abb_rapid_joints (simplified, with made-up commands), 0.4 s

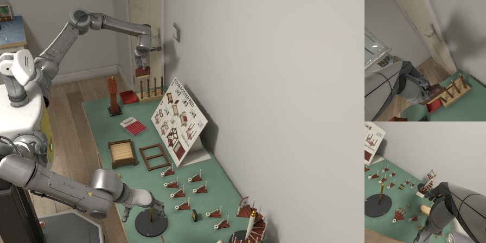R joints 14 141 -47 123 -35 13 159, 438 -475 311, 0 0 -100, 100 0 0, 104, tips 9 -10 133, 25 112 135, 7 113 135, -11 113 131. L joints 108 75 -124 75 -95 82 -69, 625 564 267, 1 2 -100, 9 -100 -2, 1, tips 17 -41 135, 26 -58 136, 6 -59 135, -11 -57 132. Torso joints 693. Base. Camera 346 -1270 1376, 21 75 -63, 97 -25 3
T_ROB_R: MoveAbsJ [14.1,140.6,-46.9,123.0,-34.5,13.0,159.3], v10, fine, tool0;
T_ROB_R: g_MoveTo 103.7;
T_ROB_R: Set_thumb [8.8,-10.0,133.1];
T_ROB_R: Set_index [24.9,112.2,134.9];
T_ROB_R: Set_middle [6.5,112.7,135.3];
T_ROB_R: Set_ring [-11.4,113.1,131.3];
T_ROB_L: MoveAbsJ [108.5,75.2,-124.3,74.6,-95.3,82.4,-69.4], v10, fine, tool0;
T_ROB_L: g_MoveTo 1.2;
T_ROB_L: Set_thumb [16.9,-40.7,134.8];
T_ROB_L: Set_index [25.7,-57.6,136.5];
T_ROB_L: Set_middle [6.4,-58.6,134.7];
T_ROB_L: Set_ring [-11.2,-57.4,131.7];
Set_torso [693.0];
Set_base [0.0,0.0,0.0];

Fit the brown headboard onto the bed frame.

T_ROB_R: MoveAbsJ [14.1,140.5,-46.9,123.0,-34.6,12.9,159.3], v10, fine, tool0;
T_ROB_L: MoveAbsJ [111.2,76.0,-123.5,93.9,-96.2,87.0,-53.8], v300, fine, tool0;
T_ROB_L: g_MoveTo 0.0;
T_ROB_L: Set_thumb [18.5,-50.8,131.9];
T_ROB_L: Set_index [24.2,-50.9,134.2];
T_ROB_L: Set_middle [6.4,-57.7,134.9];
T_ROB_L: Set_ring [-11.1,-55.5,130.9];
Set_base [-0.1,0.1,0.0];
